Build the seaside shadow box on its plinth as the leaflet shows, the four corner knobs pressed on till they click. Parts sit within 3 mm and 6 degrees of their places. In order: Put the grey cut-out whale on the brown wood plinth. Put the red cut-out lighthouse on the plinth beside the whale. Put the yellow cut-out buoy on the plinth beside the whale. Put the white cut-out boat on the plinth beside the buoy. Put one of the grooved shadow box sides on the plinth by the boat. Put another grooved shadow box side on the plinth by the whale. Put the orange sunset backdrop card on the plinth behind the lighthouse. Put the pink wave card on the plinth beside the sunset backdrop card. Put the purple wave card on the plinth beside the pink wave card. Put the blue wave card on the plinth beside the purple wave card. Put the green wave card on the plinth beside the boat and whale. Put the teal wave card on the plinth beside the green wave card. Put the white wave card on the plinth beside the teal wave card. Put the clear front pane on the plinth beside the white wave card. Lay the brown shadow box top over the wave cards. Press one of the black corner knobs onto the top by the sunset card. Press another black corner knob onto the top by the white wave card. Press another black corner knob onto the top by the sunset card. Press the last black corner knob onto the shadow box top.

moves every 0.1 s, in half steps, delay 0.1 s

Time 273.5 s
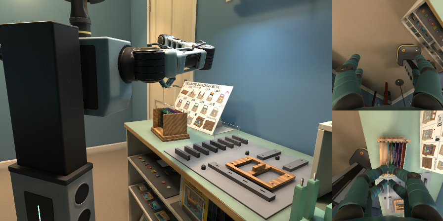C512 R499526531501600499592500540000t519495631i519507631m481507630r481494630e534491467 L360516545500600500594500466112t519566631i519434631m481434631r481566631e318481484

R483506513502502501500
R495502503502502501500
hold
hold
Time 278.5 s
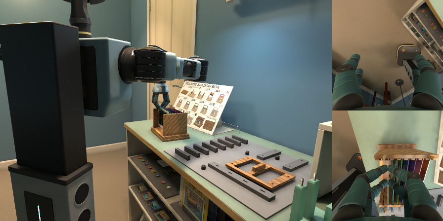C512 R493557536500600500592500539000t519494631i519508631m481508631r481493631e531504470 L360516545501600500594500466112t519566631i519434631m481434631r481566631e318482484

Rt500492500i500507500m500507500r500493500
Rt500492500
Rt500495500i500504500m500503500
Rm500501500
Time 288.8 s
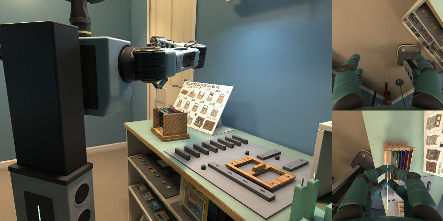C512 R490529535501600498592500539000t519494631i519507631m481507630r481494630e527490472 L360516545500600500594500466112t519566631i519434631m481434631r481566631e318481484

R496522509
R498518507498500499500
R499514504
R500514500
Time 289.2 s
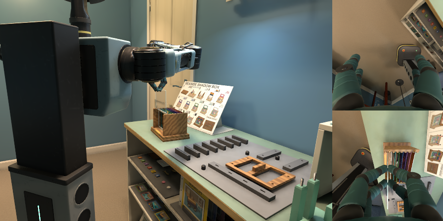C512 R489533537503600494592500539000t519494631i519507631m481507630r481494630e524492474 L360516545500600500594500466112t519566631i519434631m481434631r481566631e318481484

R501514498502500501500
R502514493505500503500
R503510489507500502500
R503506489507500502500
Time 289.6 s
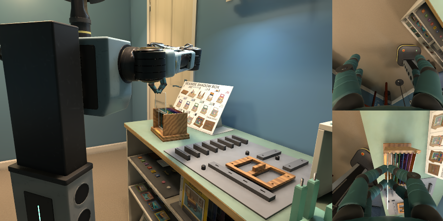C512 R489535537502600495592500539000t519494631i519507631m481507630r481494630e525493474 L360516545501600500594500466112t519566631i519434631m481434631r481566631e318481484

R506504490
R502502493502500501500
hold
hold
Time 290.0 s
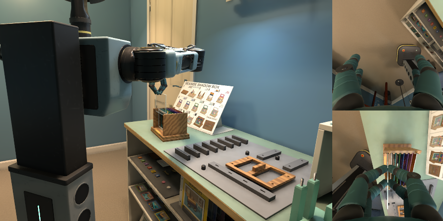C512 R490536536501600498592500539000t519494631i519507631m481507630r481494630e527494472 L360516545501600500594500466112t519566631i519434631m481434631r481566631e318481484

hold
R503506495
R503514495
R502532493502500501500
R502548493t500509496
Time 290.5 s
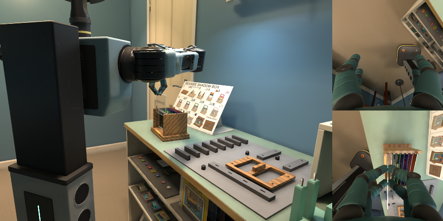C512 R490537536501600498592500539000t519494631i519507631m481507630r481494630e528494472 L360516545501600500594500466112t519566631i519434631m481434631r481566631e318481484

R502566493
R503576495e505532497
R503574497e503526497
R501562498
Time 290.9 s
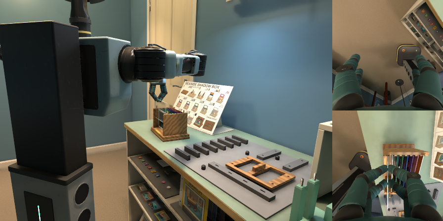C512 R490549536501600499592500539000t519494631i519507631m481507630r481494630e530500471 L360516545501600500594500466112t519566631i519434631m481434631r481566631e318481484

R501544496
R501526496
R501512496
R501504498
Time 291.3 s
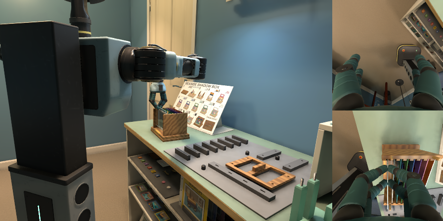C512 R490556535501600499592500539000t519494631i519507631m481507630r481494630e530502471 L360516545501600500594500466112t519566631i519434631m481434631r481566631e318481484

hold
hold
hold
Rt500505498i500492496m500493496r500507496
Rt500501500i500501500m500499500r500499500
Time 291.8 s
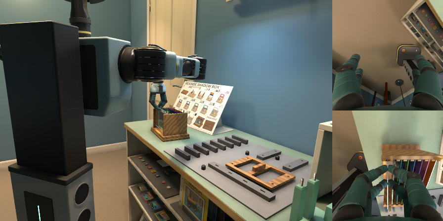C512 R490557536501600499592500539000t519494631i519507631m481507630r481493630e530503471 L360516545501600500594500466112t519566631i519434631m481434631r481566631e318481484

Rt500498500i500502500m500502500r500498500
Rt500496500i500504500m500504500r500496500
Rt500493500i500506500m500507500r500493500
Rt500493500i500506500
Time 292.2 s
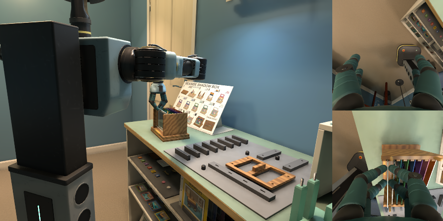C512 R490557535501600499592500539005t519490631i519511631m481511631r481489630e530503471 L360516545501600500594500466112t519566631i519434631m481434631r481566631e318481484

Rt500496500i500504500r500496501
hold
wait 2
R503498495t500495500i500505500m500504500r500496500
R506494492502498500500i500506500
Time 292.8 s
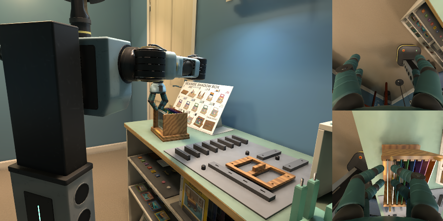C512 R490557535501600499592500539013t519485631i519514631m481515631r481485631e530503471 L360516545501600500594500466112t519566631i519434631m481434631r481566631e318481484

R518488481502492500500i500506500
R532482469500486500500i500502500
R553478450500476502500
R570476435499470502500
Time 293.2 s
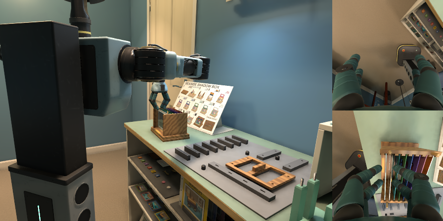C512 R494554531501600500589499546023t519481631i519520631m481519631r481481631e535502466 L360516545501600500594499466112t519566631i519434631m481434631r481566631e318481484

R585478419498462500500
R595484408498458500500
R599492401498454500500e571492394
R599498399498454500500
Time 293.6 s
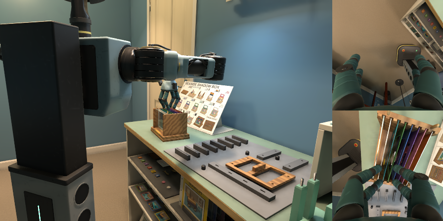C512 R509552517500600500576499565023t519481631i519519631m481519631r481481631e548501451 L360516545501600500594499466112t519566631i519434631m481434631r481566631e318482484

R598506397498452500500
R596514396498454500500
R596524396498454499500
R594528396498454499500
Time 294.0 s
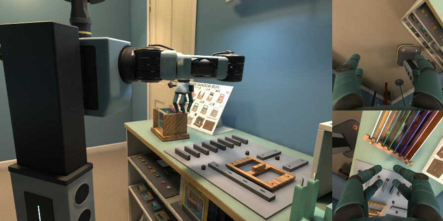C512 R524553502500600501558499582023t519481631i519519631m481519631r481481631e555501435 L360516545501600500594499466112t519566631i519434631m481434631r481566631e318482484

R591532395498454499500
R591532395496454501500
R589534393496454501500
R589534393498454500500
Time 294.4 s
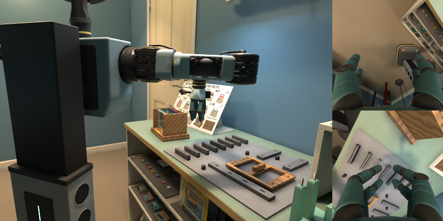C512 R542559482500600500530500595023t519481631i519519631m481519631r481481631e557501407 L360516545501600500594499466112t519566631i519434631m481434631r481566631e318481484

R587534392500454500500
R584532391500454500500
R582532391498454499500
R582532391498454499500
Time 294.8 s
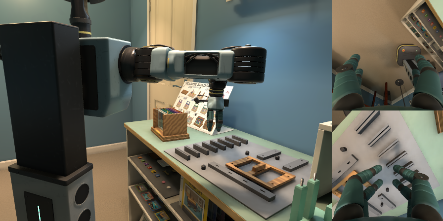C512 R556565464500600500503500600023t519481631i519519631m481519631r481481631e552498388 L360516545501600500594500466112t519566631i519434631m481434631r481566631e318481484

R580532391498454499500e460486423
R580532390500454500500e458488430
R577532388500454500500e461490442
R577532388500454500500e462494448
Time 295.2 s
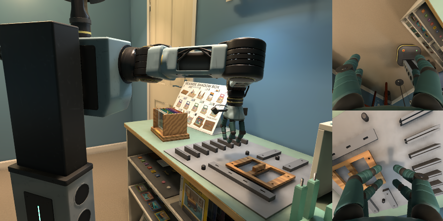C512 R570571445499600500476500597023t519481631i519519631m481519631r481481631e545496376 L360516545501600500594500466112t519566631i519434631m481434631r481566631e318481484

R572530393500456498500e470496462
R566528401500460498500
R552524417500468498500
R539518435498476499500
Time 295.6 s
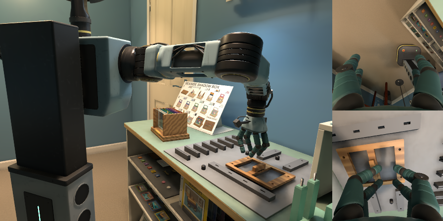C512 R582576428499600500454499589023t519481631i519519631m481519631r481481631e540495370 L360516545500600500594500466112t519566631i519434631m481434631r481566631e318481484

R525510459500484498500
R513504476
R504502491500496500500
R501500496
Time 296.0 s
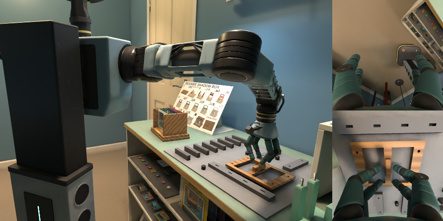C512 R585577423500600500447500585023t519481631i519519631m481519631r481481631e539495369 L360516545500600500594500466112t519566631i519434631m481434631r481566631e318481484

hold
hold
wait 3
R496498501
hold
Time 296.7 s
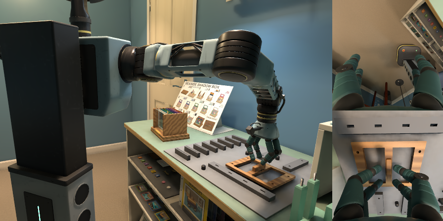C512 R585577423500600500447500585023t519481631i519519631m481519631r481481631e539495369 L360516545500600500594500466112t519566631i519434631m481434631r481566631e318481484

R496498501
hold
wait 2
R498506499
R498514500500500498500
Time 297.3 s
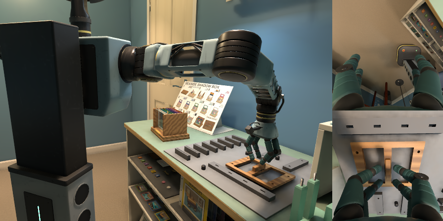C512 R585577423500600500447500585023t519481631i519519631m481519631r481481631e539495369 L360516545500600500594500466112t519566631i519434631m481434631r481566631e318481484

R498528500
R498536500
R498534500
R498524499
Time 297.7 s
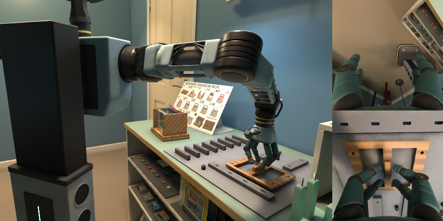C512 R585583424500600500447500585023t519481631i519519631m481519631r481481631e541495371 L360516545500600500594500466112t519566631i519434631m481434631r481566631e318481484

hold
hold
hold
Rt500505500i500495500m500496500r500506500
hold
